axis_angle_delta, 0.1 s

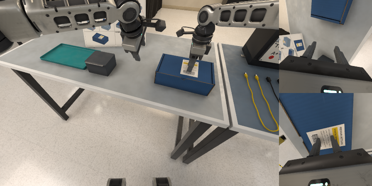R 568 -245 89, 0 0 -100, 93 -36 0, 33. L 565 -11 172, 48 -19 -86, -80 30 -51, 60. Base. Head -1 50. Camera 116 -1 433, 65 -1 -76, -2 -100 0

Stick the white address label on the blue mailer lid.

right position: -0.1 0.0 0.1; rotation: 0.30 0.94 0.14 0.5; gripper: 3.4
left position: 0.1 0.1 -0.1; rotation: 0.49 0.87 0.00 0.8
base: 0.0 0.0 0.0
head: -0.1 0.0
